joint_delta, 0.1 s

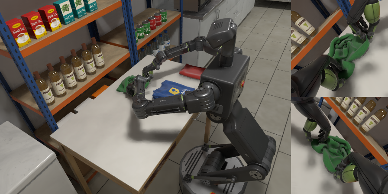R joints 82 33 -92 86 61 -49 37, 601 -88 867, 4 2 -100, 90 44 4, 0, tips 17 38 125, 22 53 126, 5 52 125, -12 47 121, -28 49 110. L joints 76 30 -88 85 49 -54 48, 604 76 846, 6 -1 -100, -94 33 -6, 25, tips 15 -27 124, 21 -67 125, 4 -67 126, -13 -67 122, -27 -69 109. Torso joints 377. Base. Camera -252 1024 1872, 48 -60 -64, -82 -56 -10

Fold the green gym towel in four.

Rt502537480i498478490m500491496r500500500l500500500 L498499500498498502500499t500500499i500500500m501500500r500500500l500499500 B500500500
